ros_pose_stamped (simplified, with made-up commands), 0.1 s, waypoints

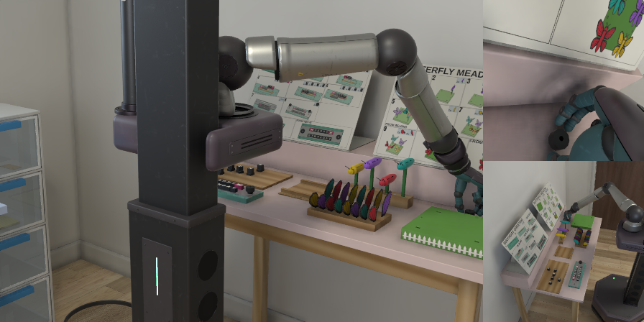R 633 -374 20, 1 -1 -100, 77 -63 1, 34, tips 15 22 124, 24 71 125, 6 71 126, -10 41 66, -21 39 60. Base. Camera -1003 -838 589, 77 58 -27, 60 -80 2
pose: {position: {x: 0.6327, y: -0.3742, z: 0.0196}, orientation: {x: 0.904, y: 0.428, z: 0.002, w: 0.004}}
gripper: {position: 0.0336}
thumb: {thumb_x: 0.0147, thumb_y: 0.0224, thumb_z: 0.1245}
index: {index_x: 0.0239, index_y: 0.0708, index_z: 0.1255}
middle: {middle_x: 0.0060, middle_y: 0.0712, middle_z: 0.1256}
ring: {ring_x: -0.0096, ring_y: 0.0405, ring_z: 0.0664}
little: {little_x: -0.0211, little_y: 0.0389, little_z: 0.0596}
base: {forward: 0.0000, left: 0.0000, turn_left: 0.000}

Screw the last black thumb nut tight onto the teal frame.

pose: {position: {x: 0.6326, y: -0.3740, z: 0.0205}, orientation: {x: 0.904, y: 0.428, z: 0.002, w: 0.004}}
gripper: {position: 0.0223}
thumb: {thumb_x: 0.0147, thumb_y: 0.0284, thumb_z: 0.1245}
index: {index_x: 0.0239, index_y: 0.0658, index_z: 0.1255}
middle: {middle_x: 0.0060, middle_y: 0.0652, middle_z: 0.1256}
ring: {ring_x: -0.0096, ring_y: 0.0406, ring_z: 0.0665}
little: {little_x: -0.0209, little_y: 0.0389, little_z: 0.0596}
base: {forward: -0.0001, left: 0.0005, turn_left: 0.000}
